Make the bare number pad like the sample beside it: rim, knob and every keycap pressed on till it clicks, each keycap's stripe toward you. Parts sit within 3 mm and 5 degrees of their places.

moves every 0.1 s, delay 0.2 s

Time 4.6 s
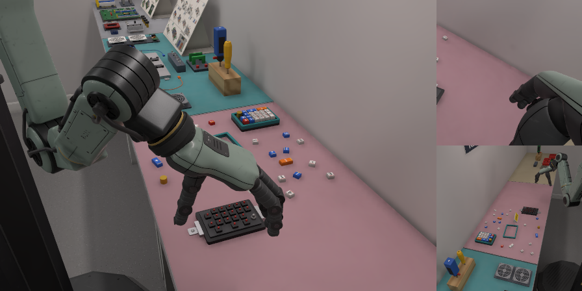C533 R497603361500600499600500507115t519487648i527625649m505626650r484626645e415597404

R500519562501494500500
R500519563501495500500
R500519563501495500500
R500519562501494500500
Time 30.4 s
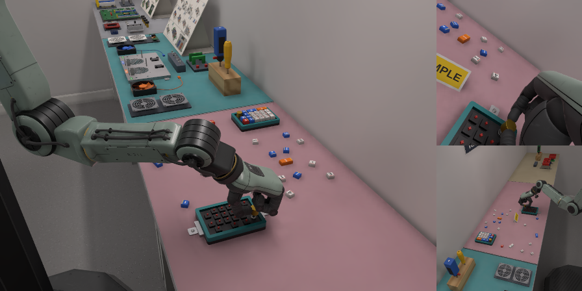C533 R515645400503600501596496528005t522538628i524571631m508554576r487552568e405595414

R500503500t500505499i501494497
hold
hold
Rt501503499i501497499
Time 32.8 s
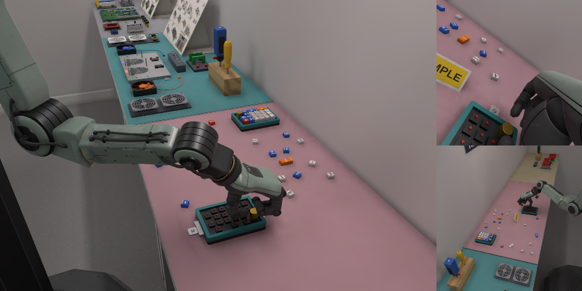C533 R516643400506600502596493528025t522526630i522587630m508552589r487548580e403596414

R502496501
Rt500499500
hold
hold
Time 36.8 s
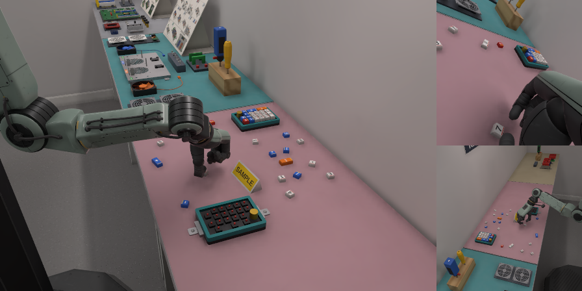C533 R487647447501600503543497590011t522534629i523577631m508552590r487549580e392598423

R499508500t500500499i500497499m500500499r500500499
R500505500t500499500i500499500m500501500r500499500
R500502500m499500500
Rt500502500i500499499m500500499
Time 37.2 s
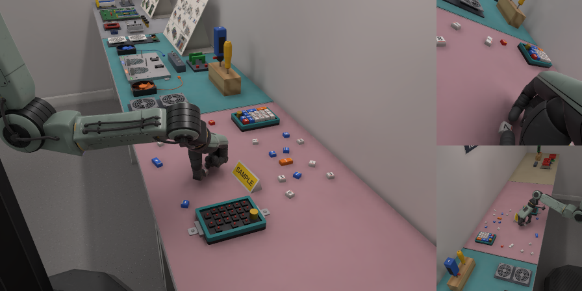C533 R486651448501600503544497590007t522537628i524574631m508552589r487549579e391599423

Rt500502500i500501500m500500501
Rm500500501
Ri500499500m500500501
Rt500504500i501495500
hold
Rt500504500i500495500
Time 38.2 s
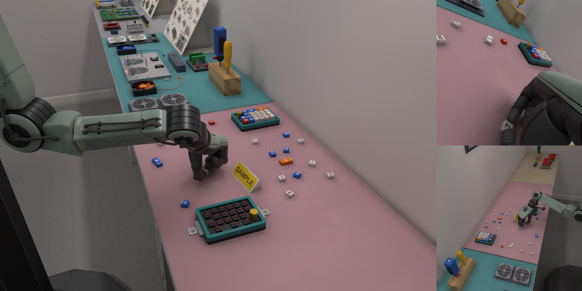C533 R486652448501600503544497590003t522539629i524571631m508552590r487548580e391599423

R500499500i501494498m500500496r500500496
R500495500t501507497m500500496r500500497
R500489499500502500500i501494497m500500496r500500497
R501480495500509500500m500500496r500500497
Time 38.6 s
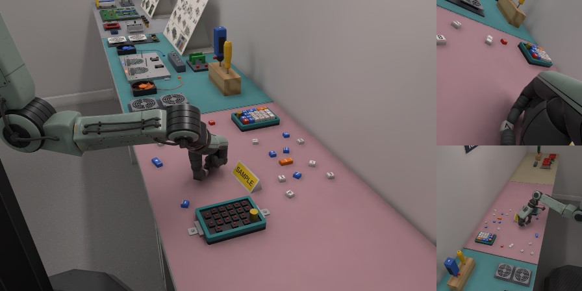C533 R486651448501600503544497590003t522539629i524571631m508552585r487548575e391599423

R503474491500517500500m500500496r500501497
R506478485500526500500
R507485481500533500500m500500496r500501497
R507493480500536499500
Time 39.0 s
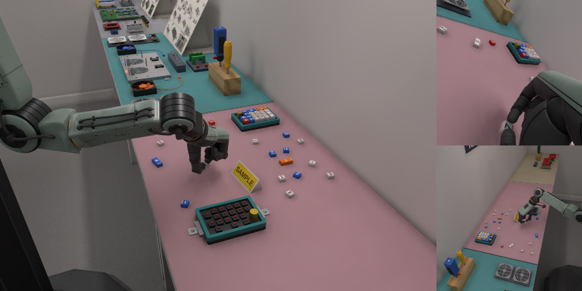C533 R487642445502600503560497580003t522539629i524570631m508552580r487549571e386599423

R507498481500535499500
R507500481499534500500m500502499r500501498
R507501481499534500500
R507501482499533499500
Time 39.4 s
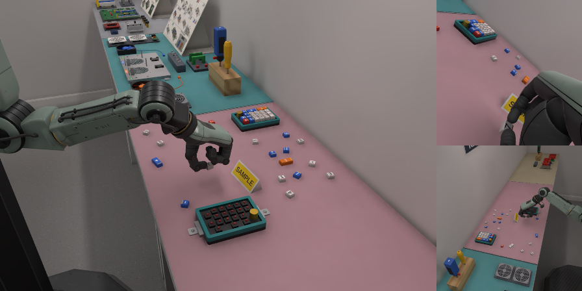C533 R490639436503600502593496538003t522539629i524570631m508552577r487550569e378600424

R507501482499532499500m500501499r500502499
R507501483499531500500
R507501483499531500500
R507501482499533500500
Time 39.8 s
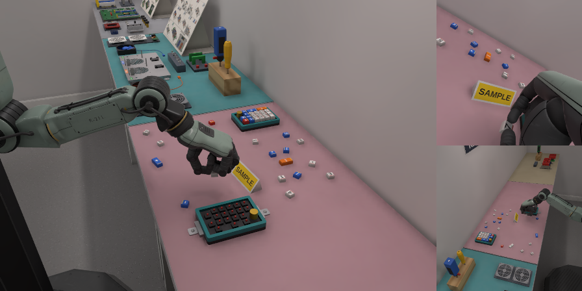C533 R493639427504600500599497488004t522539629i524570631m508554576r487551567e377600424

R508500481499534500500
R508500480499536501500
R509501479499538501500
R509504480499537500500
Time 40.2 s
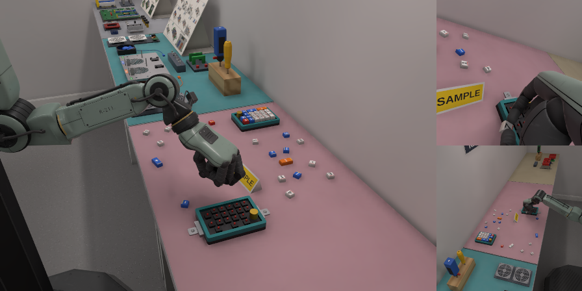C533 R496639419503600499581497441004t522539629i524570631m508555575r487552567e385599425

R508508482499533501500
R505509486499526501500
R503509490499518501500
R502506494499509501500
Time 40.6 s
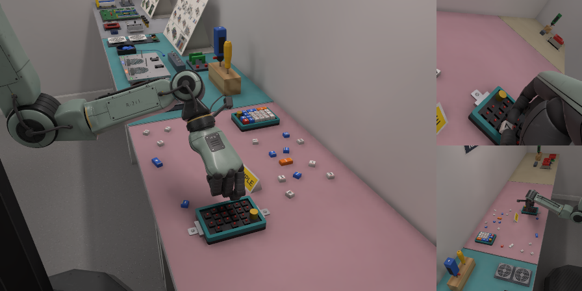C533 R500641411502600498540497408004t522539629i524570631m508555575r487552567e399597427

hold
hold
R499501501500499500500
R499502501500498500500
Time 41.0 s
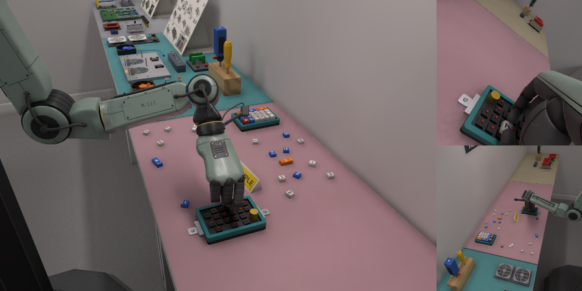C533 R500643408501600497528496404004t522539629i524570631m508555575r487552567e402596428

R499504501500498500500
R500506500
R500506500
R500505500
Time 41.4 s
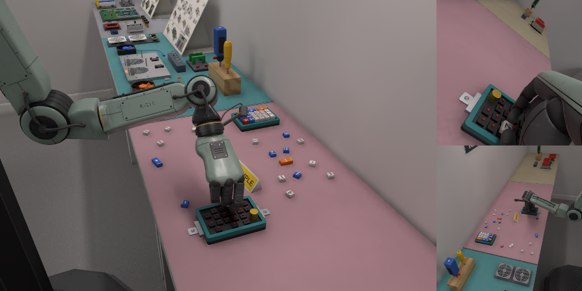C533 R500645409501600497530496405004t522539629i524570631m508555575r487552567e401597427

hold
hold
Rt500505498i501495498
R500501500t500502499i500498499
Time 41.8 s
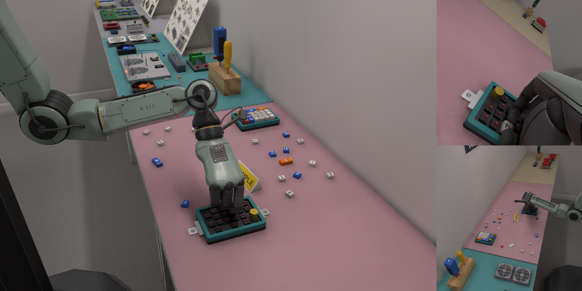C533 R500646409501600497530496405004t522539629i524571631m508555575r487552567e401597427

Rt500499500i500501500
R500500500
Rt500498500i500501500
R500498500t500498500i500502500
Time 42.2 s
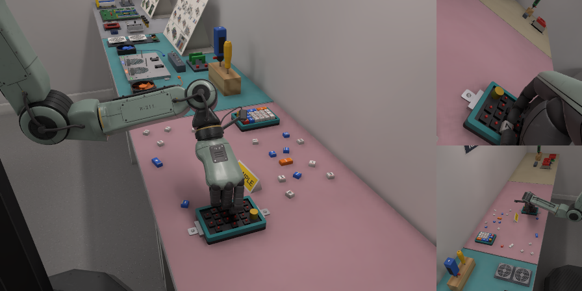C533 R500646409501600497530496405004t522539628i524571631m508555575r487552567e401597427

R500495500499500500500t500496500i499506500m500499506r500498505
R500492500498500499500t500493501i499509500m500497509r500496508
R500491500497500499500t500490501i498510500m500499510r500497509
R501492499496500499500t500489501i499511500m500500507r500499507
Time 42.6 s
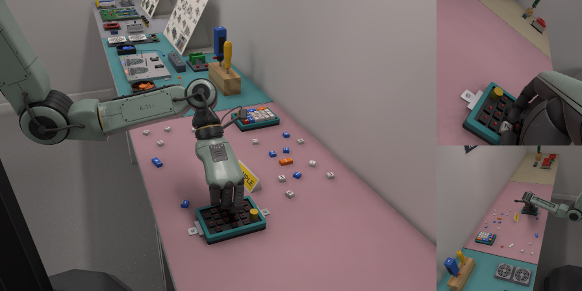C533 R500645409501600496530495405009t522536628i524575631m508554578r487551569e401597428

R502494498496500499500t499489503i499511500m500500505r500500505
R501497498t497491505i498510504
R500499499t499495504m500500502r500500502
hold
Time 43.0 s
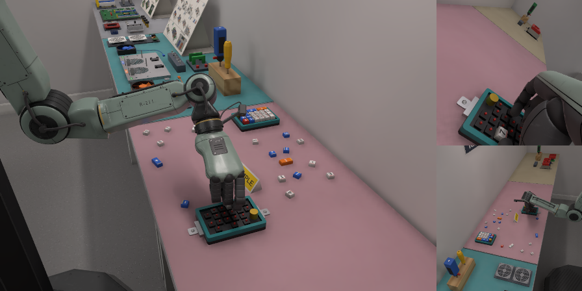C533 R501642408503599490530490405028t521523631i522589631m508552588r487549578e401597428

Rt500500501i500500501
Rt499500500
R501500499t500500499
R504500493t501500499
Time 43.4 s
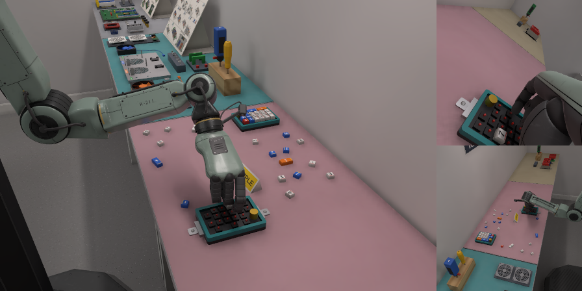C533 R501642408503599490530490405034t520519634i521593635m508553589r487549580e401597428

R507500487t501500500
R506501487
R505503491
R503504496499500499500
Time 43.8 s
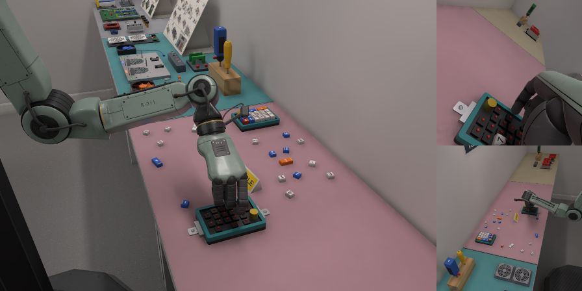C533 R503642404503600490530490405034t521520634i521593635m508553589r487549580e403596427

R500505500
R499511501
R499517500
R499516499
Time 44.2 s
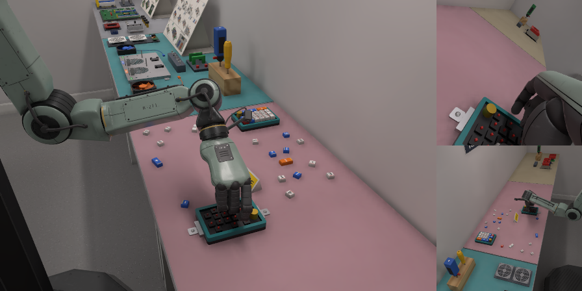C533 R504643402504599490530489405033t520521633i521593635m508553589r487549580e403596427

Rt502496503
Rt502495504
Rt502495505
Rt502495506
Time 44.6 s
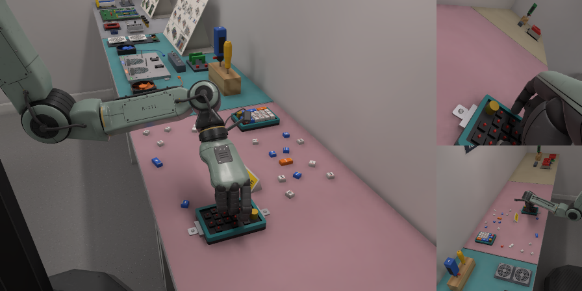C533 R504644403504600491530490405031t519523630i521593635m508553589r487549580e403596427

R499510498t503501500i501498497
R499501498t503505498i501495495
R501491500498499500500t502509498i501492496
R510485508499496500500t500511498i501490498
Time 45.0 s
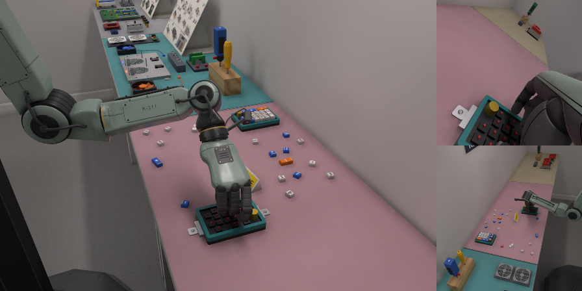C533 R504644403503600491530491405031t521522631i521591633m508553589r487549580e403596427

R518487518500493500500t500499499i500500499
R527494527501490500500t500499499i500499499m500500498r500500498
R536499534501487500500t500494500i500498500m500500501r500499500
R542500538501485501500t500501500m500500501
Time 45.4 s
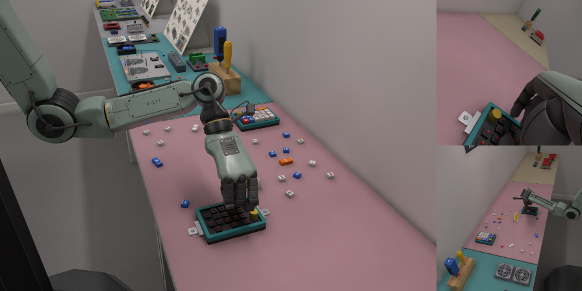C533 R509639408504600491537491408020t522529629i522584630m508553589r487549580e408594429

R544501540502485501500t500504500i500496500r500500501
R544504541503484501500
R542509539502484501500t500504500
R538511535502486500500t500501500
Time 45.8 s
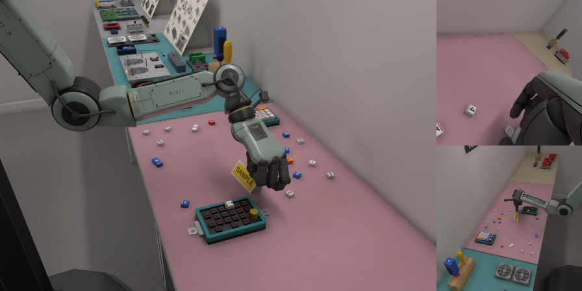C533 R528640425503600494557493418018t522529629i523581630m508553590r487548579e423588434

R532512530502488500500i500498500m500500499r500500499
R523511522502491500500i500499500m499500500r500500501
R514508513502495499500m499500500r500500501
R506504505501498499500t500503499i500498499m500500499r500500499
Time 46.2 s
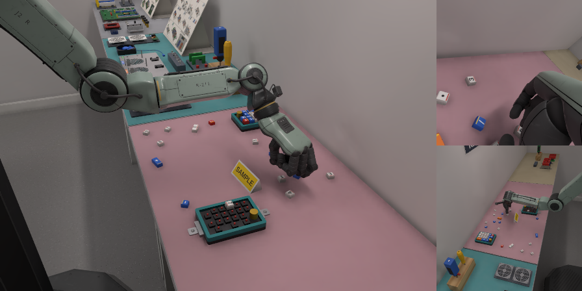C533 R544645439502600496573496431016t522531629i523579630m508553589r487548579e435579439

R502500501t500501500i500500501m501500500r500500499
Rt500501500i500499500
Ri500501501m500500501r500500501
R500502500t500501500i500498500
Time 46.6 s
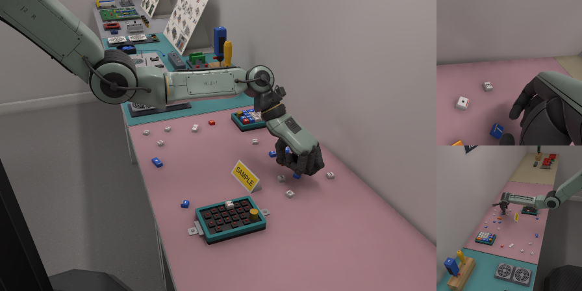C533 R547646442503600497575496434014t522533628i523579630m508552589r487548579e437578440

R501504501t500505500i500496500
R503507503
R503510503t500502500i500499500
R502510502t500500499i500498499m500500499r500500499
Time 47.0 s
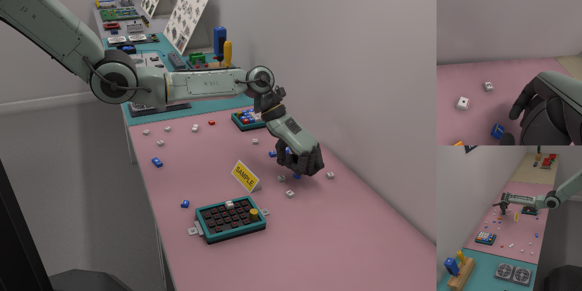C533 R547648442503600498575496434010t522535628i523576631m508552590r487548580e438577440

R500508501t500498500i500499500m500500501r500499500
R500504500t500500501i500499500m500500501r500499500
Rt500501500i500498499m500500499r500500499
Rt500501500i500499500m500500499r500501500
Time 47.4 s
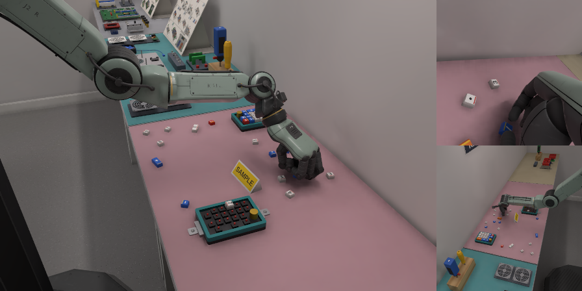C533 R548651443503600497575496434009t522536628i524575630m508552590r487548580e439576441

hold
Rt500502499i500498499m500500499r500500499
Rt500503500i500499500m500500501r500500501
R500500500t500504500i500496500
Rt500503501i500496501r500500501
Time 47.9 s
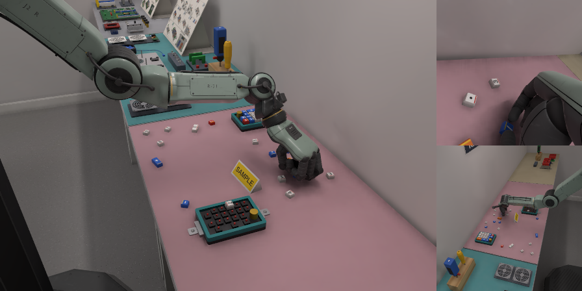C533 R548652443503600498575496434005t522538628i524573630m508552588r487548579e439576440

Rt500503501i500496501
Rt500500499i500499499
Rt501502498i501498498m500500498r500500498
Rt501504497i501496496m500500496r500500496
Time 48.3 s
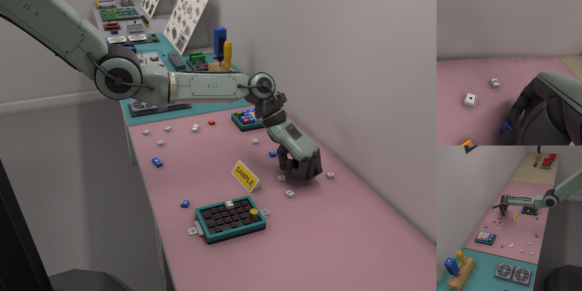C533 R548651443503600498575496434003t522540629i524571632m508552590r487548580e439576440

Rt501505498
R500499500t501506498i501494498m500500496r500500496
R500495500m500500496r500500497
R499489499500499500500m500500496r500500497
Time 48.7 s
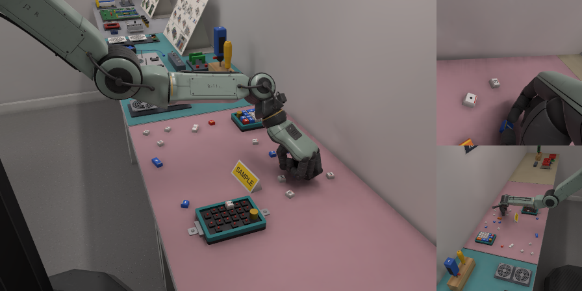C533 R548651443503600498575496434003t522540628i524571630m508552585r487548576e439576440

R496483496500493500500m500500496r500500497
R493479494500487500500
R490480491500483500500t500506497m500500496r500501497
R488485489500479500500
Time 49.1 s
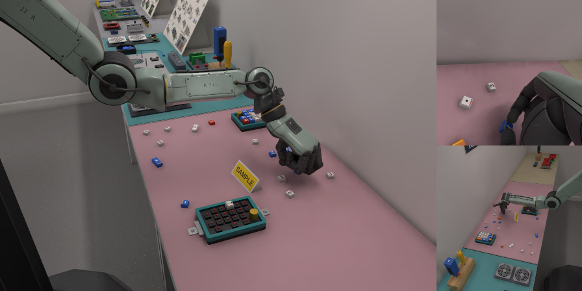C533 R546645442503600498581496442003t523540629i525571631m508552580r487549572e434581438

R487491487500475500500m500501497r500501497
R487494487500474500500
R487497487501474500500m500501498r500501498
R486500487501474501500
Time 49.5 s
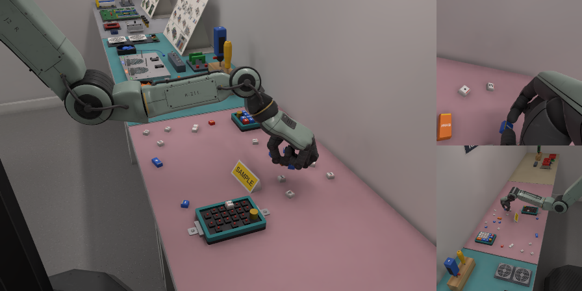C533 R541639436504600498597496474003t522540629i525571631m508553577r487550569e423588430

R486501487500474501500
R486500488500474500500r500501499
R486501487501475500500
R487500487501475500500
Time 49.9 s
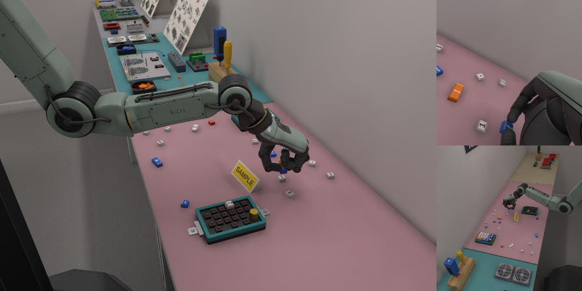C533 R534639431504600500599496514003t522540629i525571631m508554576r487551568e417591423

R486501487500473501500
R485501486500471501500
R485500485500470501500
R484500484500469501500
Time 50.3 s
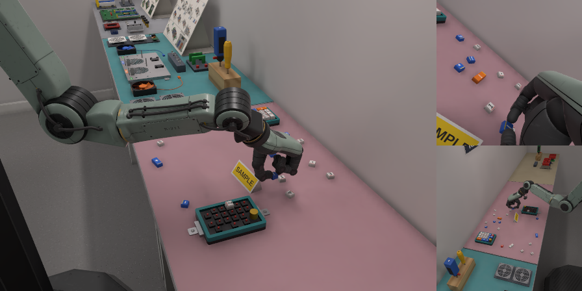C533 R528639425504600502585496553003t522540629i525571631m508554576r487551567e418590417

R482501483500467501500
R482500482500464501500
R481500481500462502500
R480500481500461502500
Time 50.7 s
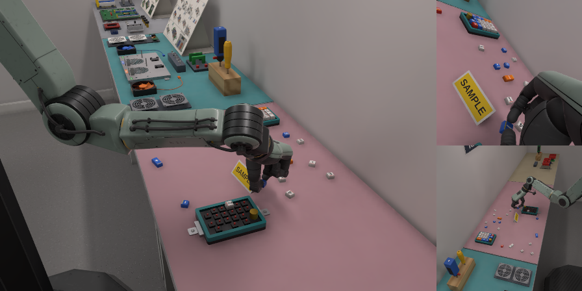C533 R520639418503600503548496588003t522540629i525571631m508554576r487551567e425586410

R480503481500462502500
R481507483500465502500
R484509486499471502500
R488508490499479501500
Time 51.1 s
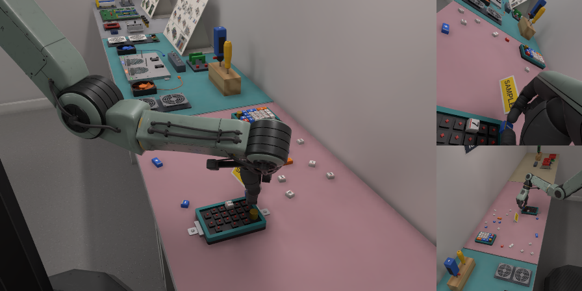C533 R511641410501600504493496600003t522540629i525571631m508554576r487551567e437577404

R493506494499488501500
R497503498499495502500
hold
hold
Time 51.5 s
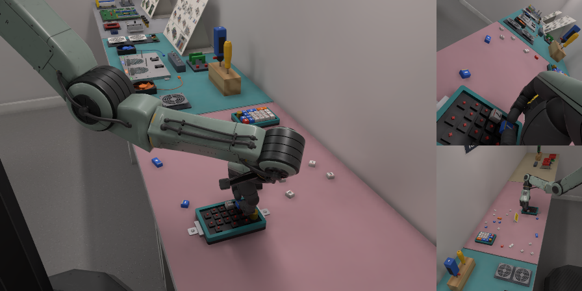C533 R508644408499600504472496596003t522540629i525571631m508554576r487551567e441573403

hold
R501503499500502500500
R501506499500503500500
R500506499500502500500
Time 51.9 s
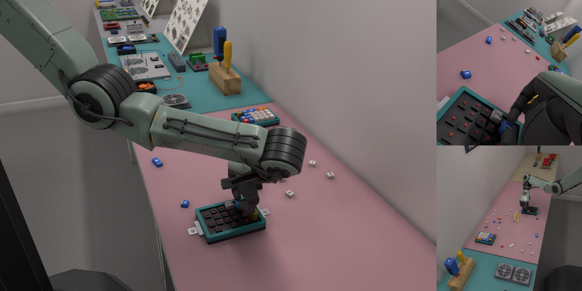C533 R508644407499600504473496596003t522540629i525571631m508554576r487551567e442573403

R500506500
hold
hold
R500501500t501505498i500496498
